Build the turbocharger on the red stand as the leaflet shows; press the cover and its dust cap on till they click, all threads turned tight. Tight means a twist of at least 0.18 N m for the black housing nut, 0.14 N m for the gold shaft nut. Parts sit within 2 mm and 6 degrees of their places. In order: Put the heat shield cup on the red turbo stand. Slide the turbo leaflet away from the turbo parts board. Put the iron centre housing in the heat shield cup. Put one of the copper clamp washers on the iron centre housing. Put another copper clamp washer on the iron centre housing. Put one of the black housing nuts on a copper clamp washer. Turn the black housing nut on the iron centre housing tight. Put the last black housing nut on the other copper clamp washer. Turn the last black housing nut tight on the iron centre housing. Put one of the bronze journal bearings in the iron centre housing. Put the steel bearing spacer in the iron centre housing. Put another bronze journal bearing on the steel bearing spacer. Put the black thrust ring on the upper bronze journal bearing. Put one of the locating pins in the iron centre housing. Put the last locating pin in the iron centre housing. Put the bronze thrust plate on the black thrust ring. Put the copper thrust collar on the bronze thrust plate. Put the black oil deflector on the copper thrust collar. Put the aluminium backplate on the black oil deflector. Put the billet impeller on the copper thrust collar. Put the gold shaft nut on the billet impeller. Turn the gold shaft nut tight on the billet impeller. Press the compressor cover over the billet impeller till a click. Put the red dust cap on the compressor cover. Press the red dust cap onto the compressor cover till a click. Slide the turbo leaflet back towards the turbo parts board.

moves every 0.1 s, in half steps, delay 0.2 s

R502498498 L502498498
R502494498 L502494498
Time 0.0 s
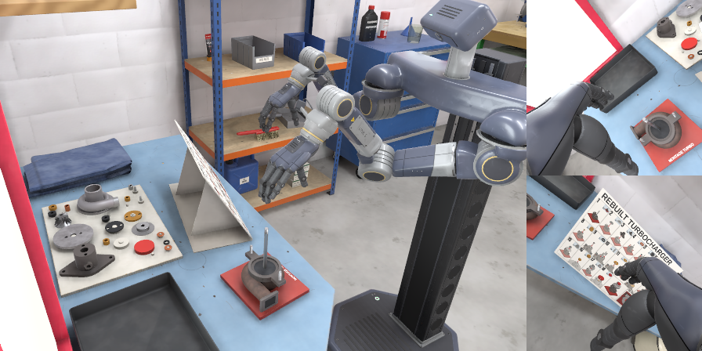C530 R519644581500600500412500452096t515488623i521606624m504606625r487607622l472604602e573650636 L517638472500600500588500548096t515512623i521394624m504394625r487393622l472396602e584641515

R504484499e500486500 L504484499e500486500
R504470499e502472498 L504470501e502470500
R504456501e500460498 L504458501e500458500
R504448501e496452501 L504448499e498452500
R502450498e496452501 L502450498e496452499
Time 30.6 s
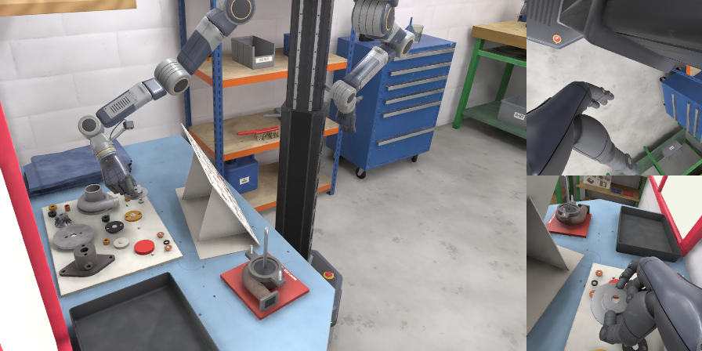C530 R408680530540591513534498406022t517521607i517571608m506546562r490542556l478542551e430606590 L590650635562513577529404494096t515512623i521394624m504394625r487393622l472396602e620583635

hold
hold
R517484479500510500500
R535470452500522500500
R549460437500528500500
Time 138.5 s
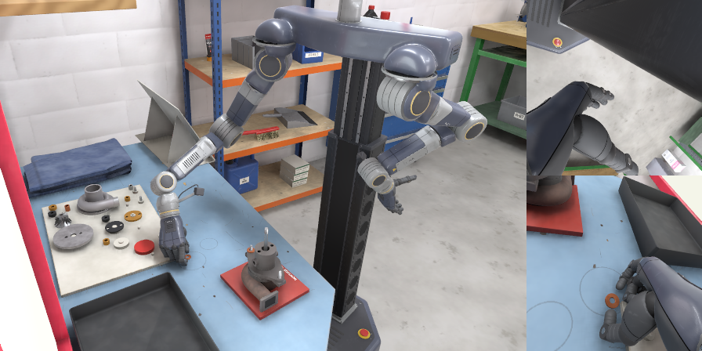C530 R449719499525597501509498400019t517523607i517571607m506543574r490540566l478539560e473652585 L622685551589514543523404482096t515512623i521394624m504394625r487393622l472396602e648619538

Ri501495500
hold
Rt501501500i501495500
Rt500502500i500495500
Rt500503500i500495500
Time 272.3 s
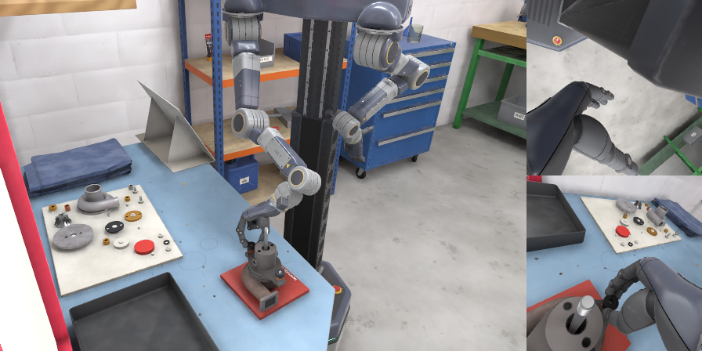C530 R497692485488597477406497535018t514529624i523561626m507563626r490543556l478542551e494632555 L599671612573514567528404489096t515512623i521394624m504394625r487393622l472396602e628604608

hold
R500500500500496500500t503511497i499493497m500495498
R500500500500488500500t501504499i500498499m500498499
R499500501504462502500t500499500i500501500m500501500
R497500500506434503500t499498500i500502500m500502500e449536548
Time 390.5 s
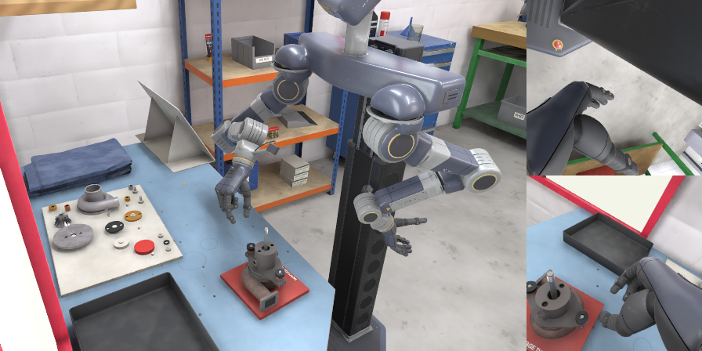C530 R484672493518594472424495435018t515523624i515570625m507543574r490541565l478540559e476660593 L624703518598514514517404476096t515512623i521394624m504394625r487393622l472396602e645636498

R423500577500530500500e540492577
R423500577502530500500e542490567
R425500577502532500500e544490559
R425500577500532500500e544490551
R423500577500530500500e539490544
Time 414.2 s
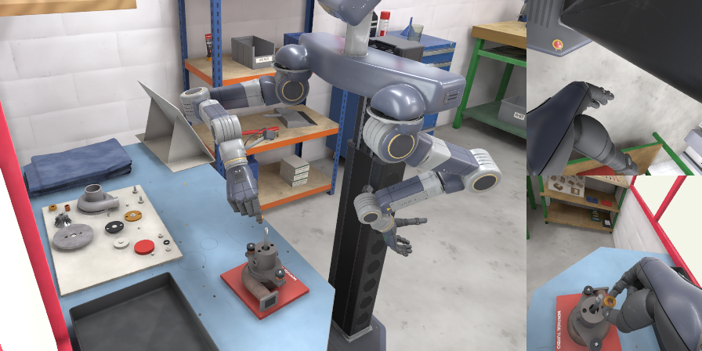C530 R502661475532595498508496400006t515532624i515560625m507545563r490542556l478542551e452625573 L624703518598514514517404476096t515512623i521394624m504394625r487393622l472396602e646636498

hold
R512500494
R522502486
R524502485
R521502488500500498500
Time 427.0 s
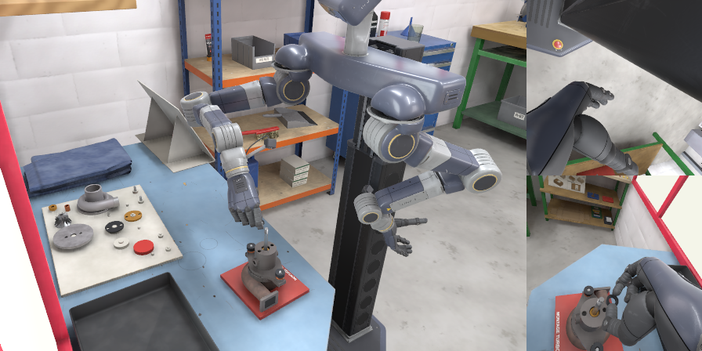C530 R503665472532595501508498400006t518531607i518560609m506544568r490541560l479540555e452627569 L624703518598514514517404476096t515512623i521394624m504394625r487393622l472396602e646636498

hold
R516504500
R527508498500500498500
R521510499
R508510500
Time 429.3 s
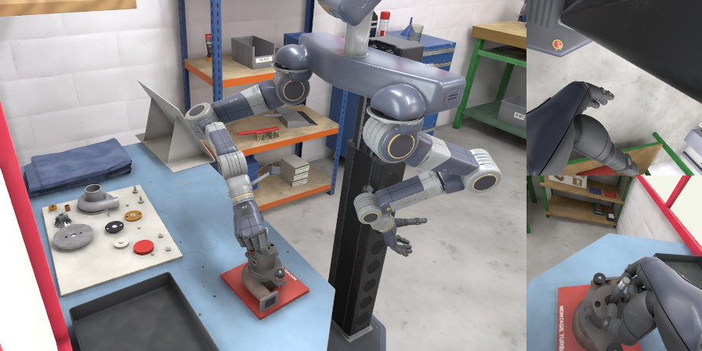C530 R506685472533594501508498400006t518531607i518560609m506544568r490541560l479540555e456637569 L624703518598514514517404476096t515512623i521394624m504394625r487393622l472396602e646636498

Rt500496500i500504500
Rt499491501i499511499m500500503r500500502l500500502
Rt499494500i499509499m500499505r500500503
Ri499506499m500499505
Rr500500502l500500502
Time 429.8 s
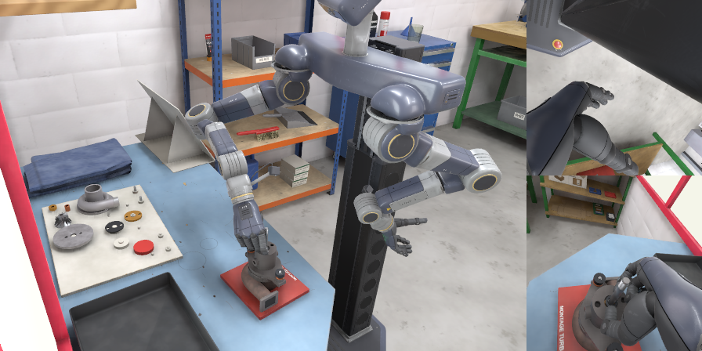C530 R506685472533594501508498400016t517524608i518568608m506544569r490541561l479540556e456637569 L624703518598514514517404476096t515512623i521394624m504394625r487393622l472396602e646636498

Rt500500499m500500502r500500502
R502494500
R502476500r500500502l500499501
R502452502
R500426502e485460493
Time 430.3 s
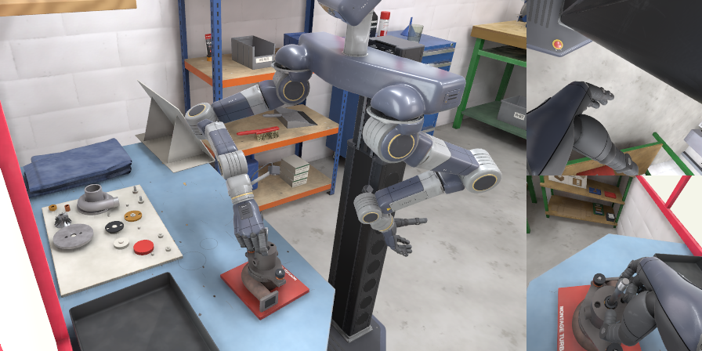C530 R506683472533594501508498400019t517523606i517571608m506543574r490541565l478540558e456636569 L624703518598514514517404476096t515512623i521394624m504394625r487393622l472396602e646636498

R497410505l501500501e483450494
R482414518l501500501e484454515
R466426531
R463446535
R471464530
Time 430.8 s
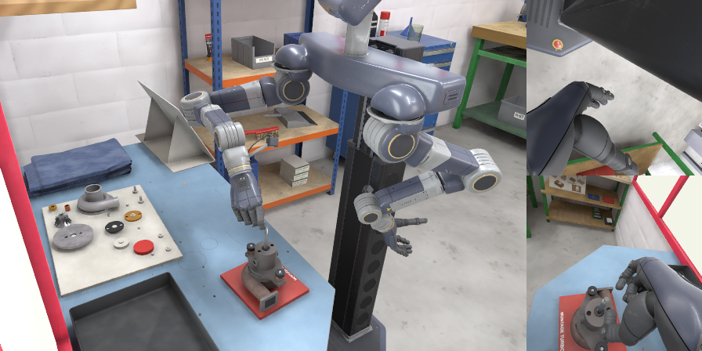C530 R502661475533594500508498400019t517523606i517571608m506543574r490541566l479539560e452625572 L624703518598513514517404476096t515512623i521394624m504394625r487393622l472396602e646636498

R484482517
hold
hold
hold
hold
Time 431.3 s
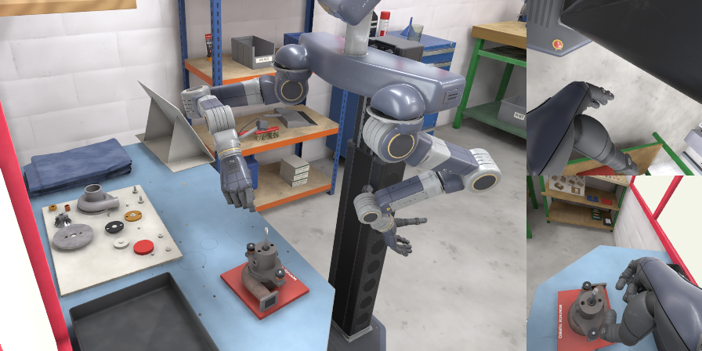C530 R498656479533594500508498400019t517523606i517571608m506543574r490541566l479539560e451624577 L624703518598514514517404476096t515512623i521394624m504394625r487393622l472396602e646636498

Rt500499501i499501502
Rt500495508i498508510
Rt502483516i498521516
Rt499472516i499527514
Rt500472509i500521506
Rt498481501i501510500
Rt498492498i501505498
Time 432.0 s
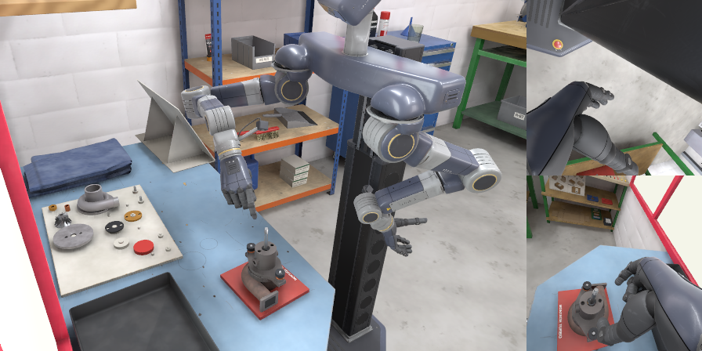C530 R498657479533594501508498400055t517501624i514597625m506543574r490541566l479539560e451624577 L624703518598514514517404476096t515512623i521394624m504394625r487393622l472396602e646636498

hold
hold
hold
hold
hold
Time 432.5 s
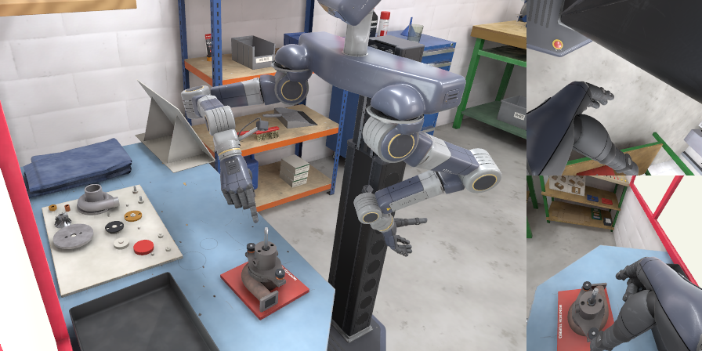C530 R498657479533594501508498400069t515488623i515601625m506543574r490541566l479539560e451624577 L624703518598514514517404476096t515512623i521394624m504394625r487393622l472396602e646636498

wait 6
R471512528500502502500t500513501i500494500
R439524554501506504500t500517501i500489500e512512574
R427530568501508504500t500516501e519512588
R425530569501508504500t500513500i500490499e527518588
R425532569501508506500t500514500i500488500e533518581
R423532567503508507500t500513500i500487500e535516573
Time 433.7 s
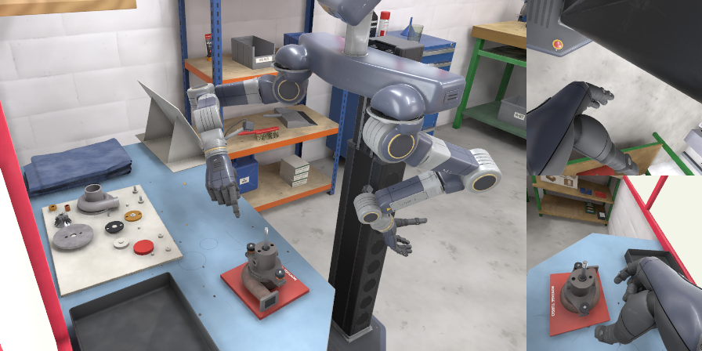C530 R483663492530595499503498400045t515506624i516589625m506543574r490541566l479539560e456628595 L624703518598513514517404476096t515512623i521394624m504394625r487393622l472396602e646636498

R423532567503508505500t500511500i500488500e537514566
R425532567501508504500t500509500i500488500e538512560
R425532569501508506500t500508500i500489500
R425532569503508507500t500508500i500496500
R423532567503508507500t500502500i499496500
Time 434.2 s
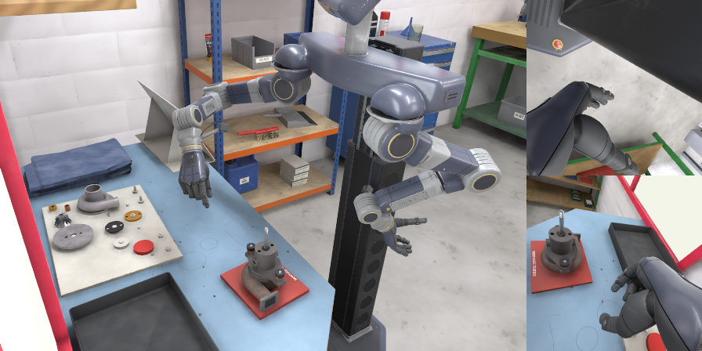C530 R461672511525597498495499400018t515523624i516570625m506543574r490541566l479539560e467632613 L624703518598514514517404476096t515512623i521394624m504394625r487393622l472396602e645636498

R423532567503508507500t500503500e526506528
R423532567501508504500t501506498i501491498m500500499r500500499l500500499e521502523
R423530567501508504500t500502500i500499500m500500501r500499500l500499500e518504518
R425530567501508506500t500507498i501492498m500500499r500500499l500500499e516508512
R425532567503508507500t499498501i499503501m500500501r500500501l500500501e511506507
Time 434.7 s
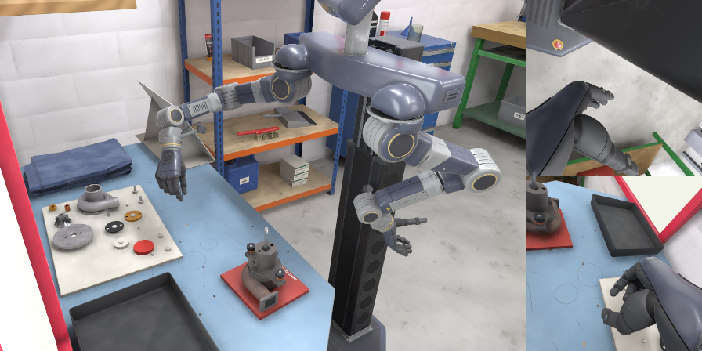C530 R439681530520598497487500401008t516530623i516562624m506543574r490541566l479539559e474635620 L624703518598514514517404476096t515512623i521394624m504394625r487393622l472396602e646636498

R423532567503508507500e504504501
R423530567501508506500e498504498
R425530567501508504500e495504493
R425532567503510505500e489502487
R423532567503510507500e484500482
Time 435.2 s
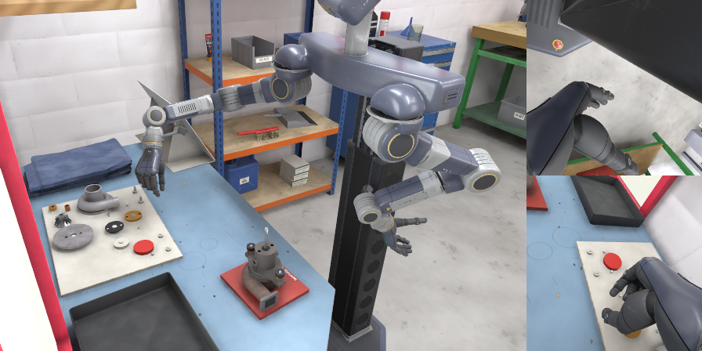C530 R417691550515599496479500402010t515529624i515565625m506543575r490541567l479539560e475636620 L624703518598514514517404476096t515512623i521394624m504394625r487393622l472396602e646636498

R426530565503508507500e479500477
R433526559501506506500e476498472
R444524549501506506500e476496472
R467514529
hold
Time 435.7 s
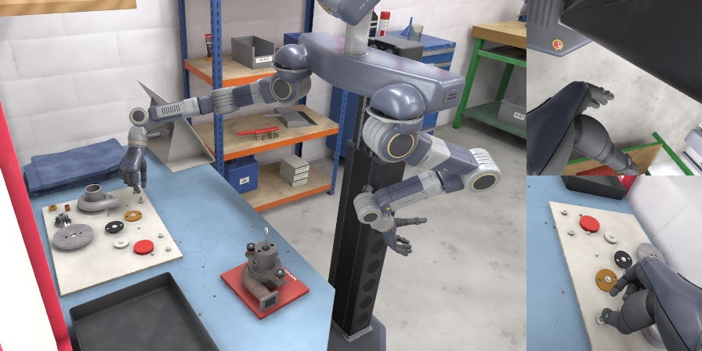C530 R397699567510599496472499404011t515529624i515565625m506543575r490541567l479539560e469636613 L624703518598513514517404476096t515512623i521394624m504394625r487393622l472396602e646636498

hold
R504496499502502500500
hold
R502498500
R502502500t500502500i500499500
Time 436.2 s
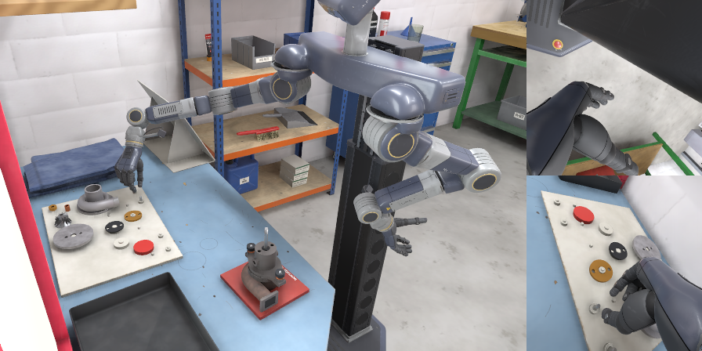C530 R396700568510599497471500404011t515529624i515565625m506543575r490541567l479539560e468636613 L624703518598513514517404476096t515512623i521394624m504394625r487393622l472396602e645636498

R504514499t500501500
R507528497
R507532497
R507528497
R507520497
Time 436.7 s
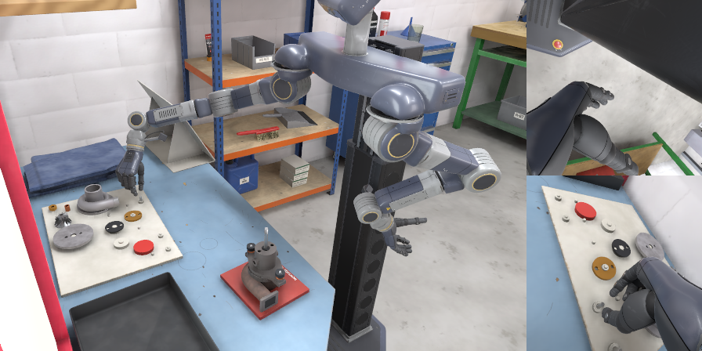C530 R397705568510599497471500404009t515530624i515564625m506543575r490541567l479539560e469638611 L624703518598513514517404476096t515512623i521394624m504394625r487393622l472396602e645636498

R504514499
R502510498
R502506498
hold
hold
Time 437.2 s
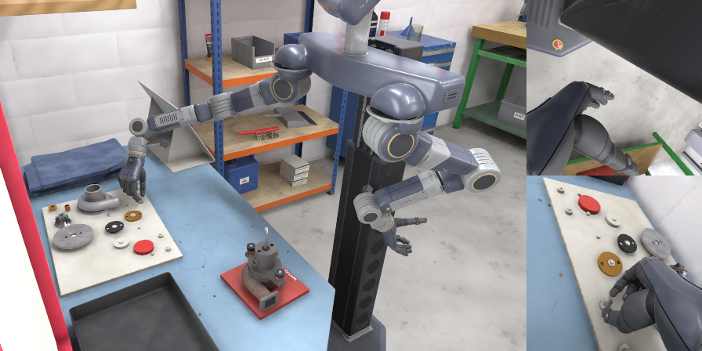C530 R397709568510599497471500404009t515530624i515564625m506543575r490541567l479539560e469640610 L624703518598513514517404476096t515512623i521394624m504394625r487393622l472396602e645636498

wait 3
R502496498
hold
R502496498
hold
hold
Rt500504500i500496500
Rt500505500i500495500
Ri500495500
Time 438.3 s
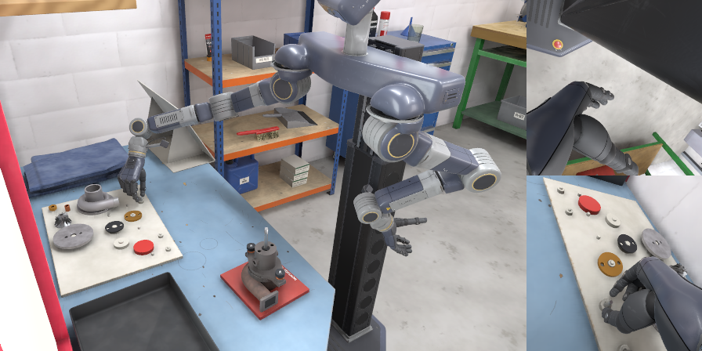C530 R397709567510599497471500404009t515530624i515564625m506543575r490541567l479539560e469640610 L624703518598513514517404476096t515512623i521394624m504394625r487393622l472396602e645636498

Rt500504500i501494500
Rt500504500i501495500
Rt500504500i501494500
Rt500501500
Rt501504498i501495498m500500499r500500499l500500499
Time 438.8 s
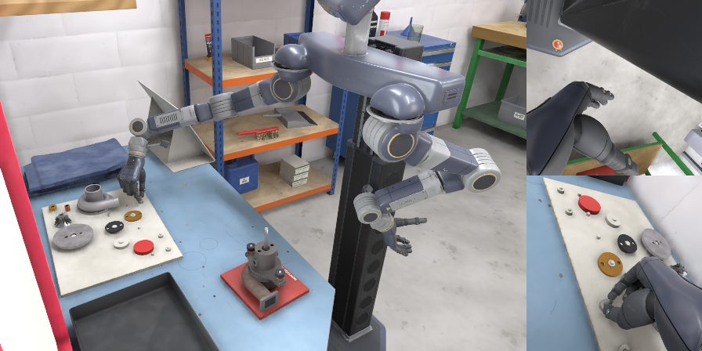C530 R397709567510599497471500404000t515536625i516556626m506543575r490541567l479539560e469640610 L624703518598513514517404476096t515512623i521394624m504394625r487393622l472396602e645636498

Rt501509497i501491496m500500497r500500497l500500497
Rt502513495i502490495l501500497
R502496498t501512496m500500497r500500497
R502484498i502490496m500500497r500500497l501501497
R504468499i501489496m500500497
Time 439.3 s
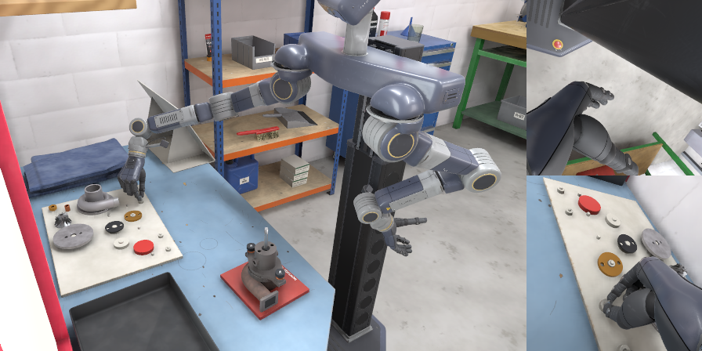C530 R397709567510599497471500404000t515537624i517555625m506543572r490541564l479539557e469640610 L624703518598513514517404476096t515512623i521394624m504394625r487393622l472396602e645636498

R515450487500498500500m500500497r500500497e508482526
R531440472502496500500m500500497r499500497l500500498e516478536
R554452453500492500500e521490533
R570470436500490500500m500500497r500501497l500500498
R578480427500488500500
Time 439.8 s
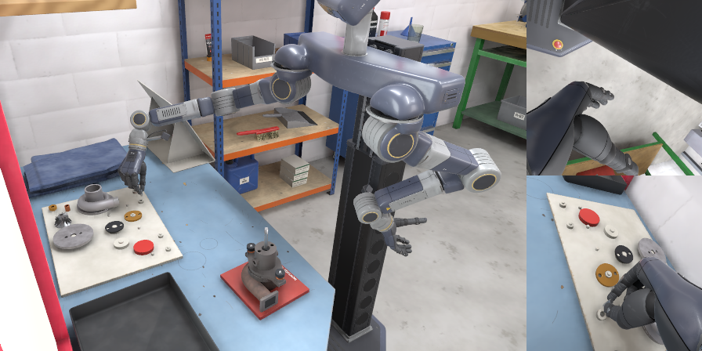C530 R402698563509600498473500404000t515537624i516555625m506544567r490540560l479540554e473637618 L624703518598513514517404476096t515512623i521394624m504394625r487393622l472396602e646636498

R578480425500488500500m500500497r500501498l500501498e516506512
R578482425500490500500e508500508
R578482427498490500500e503500503
R578480427498488500500m500501499r500501499l500501499e498502498
R578480427500488500500e492500492
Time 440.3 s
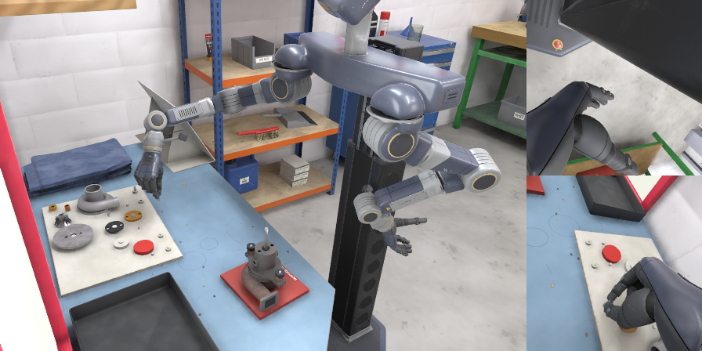C530 R423693543509600499483501401000t515537624i516555625m507544564r490541557l478541551e477638621 L624703518598513514517404476096t515512623i521394624m504394625r487393622l472396602e645636498

R578482425500488498500e485498486
R576482427500488498500e480496481
R576482427500490500500e477496476
R578480427498490500500e474496472
R578480427498488500500
